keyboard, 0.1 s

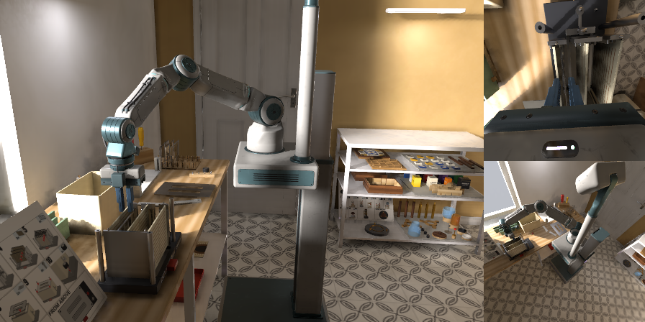R -325 441 999, 1 100 0, 100 -1 -6, 14. Base. Camera 623, 0 29 96, 100 -1 0

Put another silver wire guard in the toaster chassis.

> r4 w24 z6
